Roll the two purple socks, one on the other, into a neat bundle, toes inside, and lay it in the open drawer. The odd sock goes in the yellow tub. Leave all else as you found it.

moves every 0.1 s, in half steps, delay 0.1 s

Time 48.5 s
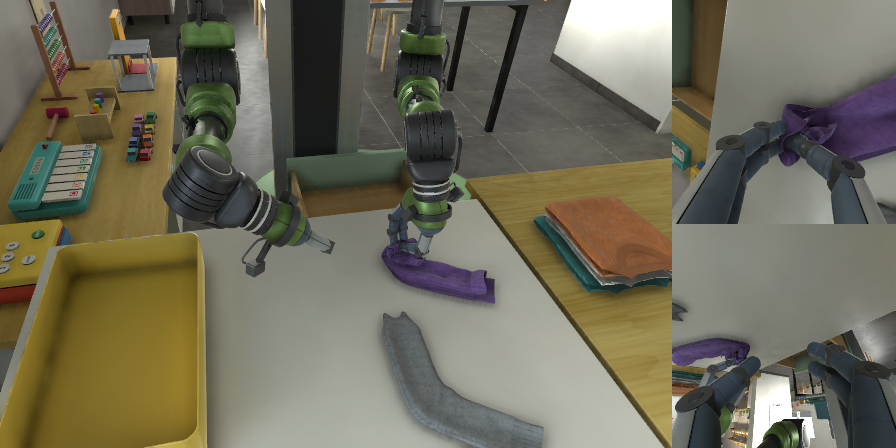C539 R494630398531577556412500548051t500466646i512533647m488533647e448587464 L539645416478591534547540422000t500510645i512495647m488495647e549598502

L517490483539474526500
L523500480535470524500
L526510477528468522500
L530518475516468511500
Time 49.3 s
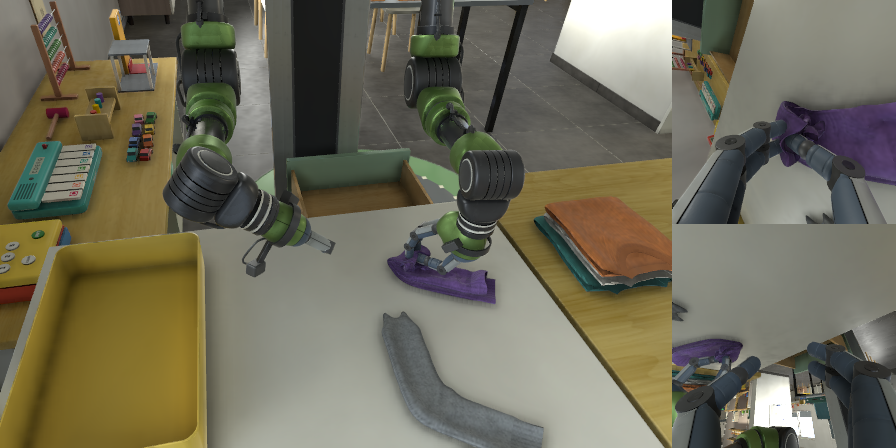C539 R494630398531577556412500548051t500466646i512533647m488533647e447587464 L545647409453578542558563449000t500510644i512494647m488495647e553594484

L504502497465498459500t500480489i500520490m500520489
L502500500464500457500t500485492i500513493m500513492
L502502500462500458500t500494497i500502497m500503496
L504504499464500457500t500509501i500486500m500486500
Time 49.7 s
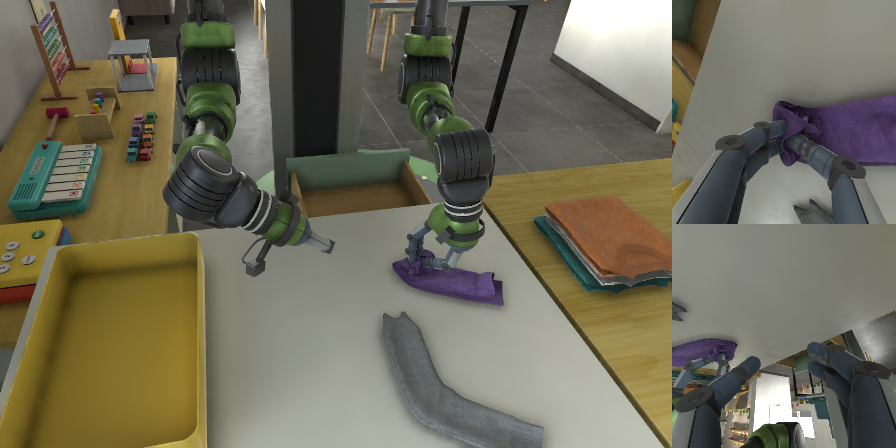C539 R494630398531577556412500548051t500466646i512533647m488533647e448587464 L547647408471592526570539440000t500511644i512495647m488495647e551596492

L504502499465500459500t500503501i500493500m500493500
L506496497467500461500t500512501i500485500m500485500
L504488497470500467500t500505501i500494500m500494500
L502468500477500475500t500511500i500488500m500489500
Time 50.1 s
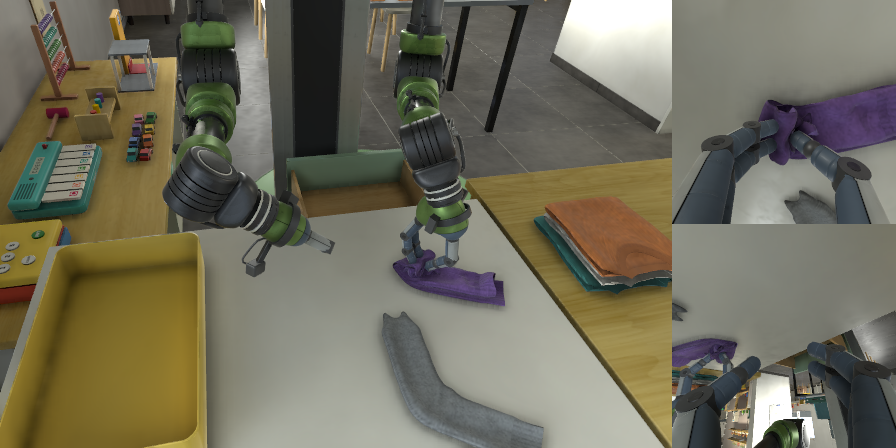C539 R494630398531577556412500548051t500466646i512533647m488533647e448587464 L548647407491599508576512436018t500518645i512483646m488483647e549598502

L495452507485500484500t500504500i500496500m500497500
L479450520490500490500t500510500i500490500m500490500
L463460535492500491500t500509500i500492500m500491500
L454476540492500491500
